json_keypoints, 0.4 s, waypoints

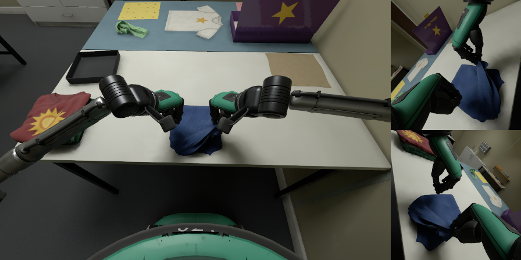R 418 -70 879, 3 1 -100, 80 59 3, 0, tips 14 41 125, 22 53 126, 3 50 126, -12 47 122, -28 49 109. L 424 64 878, 4 -2 -100, -79 61 -4, 0, tips 14 -45 123, 22 -51 126, 4 -50 125, -13 -51 122, -27 -52 109. Base. Head 0 51. Camera 122 0 1298, 54 0 -84, 0 -100 0
{"right": {"points": [415.0, -71.8, 998.7, 410.3, -76.1, 878.4, 426.3, -64.2, 879.1], "thumb": [14.1, 40.8, 125.1], "index": [21.6, 52.9, 126.4], "middle": [3.4, 50.3, 125.7], "ring": [-12.2, 47.2, 122.0], "little": [-27.6, 48.7, 109.4]}, "left": {"points": [419.9, 66.6, 997.9, 416.2, 69.8, 877.6, 432.1, 57.7, 878.5], "thumb": [13.5, -45.5, 122.7], "index": [21.9, -51.0, 125.7], "middle": [3.7, -49.7, 124.8], "ring": [-12.8, -50.7, 121.9], "little": [-27.3, -52.5, 108.7]}, "base": [0.0, 0.0, 0.000], "head": [0.001, 0.892]}

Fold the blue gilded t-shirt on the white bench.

{"right": {"points": [416.9, -71.7, 999.9, 412.3, -76.1, 879.7, 428.4, -64.2, 880.3], "thumb": [18.6, 74.9, 108.5], "index": [19.0, 31.1, 116.2], "middle": [4.6, 41.3, 120.8], "ring": [-12.2, 47.1, 121.9], "little": [-27.3, 48.9, 109.4]}, "left": {"points": [421.9, 66.5, 999.8, 418.1, 69.6, 879.5, 434.2, 57.3, 880.4], "thumb": [14.5, -44.1, 122.7], "index": [22.0, -49.6, 125.5], "middle": [4.0, -49.6, 124.2], "ring": [-12.8, -50.8, 121.9]}, "base": [-0.2, 0.0, 0.000], "head": [0.001, 0.891]}
